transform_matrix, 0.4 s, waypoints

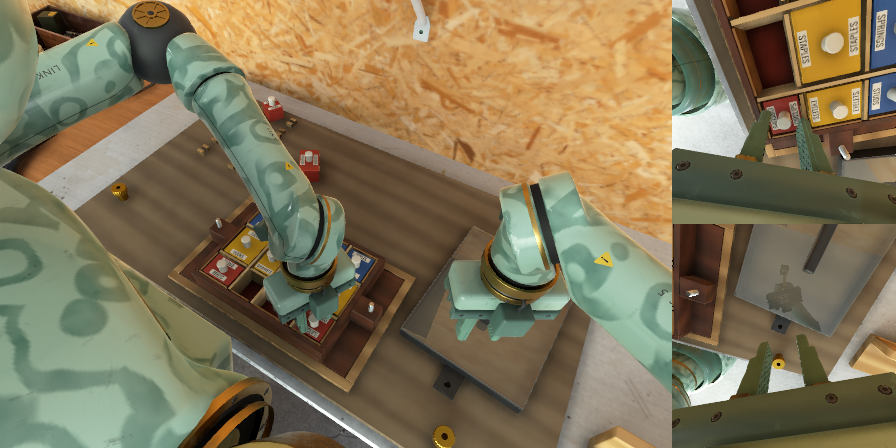R 398 -300 156, 0 0 -100, 54 -84 0, 30. L 332 -93 78, 0 -1 -100, 90 -44 0, 31. Base. Camera 114 -270 639, 53 34 -78, 54 -84 0
right matrix: 0.845 0.535 -0.002 0.398 0.535 -0.845 0.002 -0.300 -0.001 -0.003 -1.000 0.156; gripper: 0.030
left matrix: 0.440 0.898 -0.003 0.332 0.898 -0.440 -0.008 -0.093 -0.008 0.001 -1.000 0.078; gripper: 0.031
base: 0.000 0.000 0.000

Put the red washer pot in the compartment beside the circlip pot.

right matrix: 0.845 0.535 -0.002 0.421 0.535 -0.845 0.002 -0.259 0.000 -0.003 -1.000 0.152; gripper: 0.036
left matrix: 0.440 0.898 -0.001 0.383 0.898 -0.440 0.001 -0.044 0.000 -0.001 -1.000 0.105; gripper: 0.033
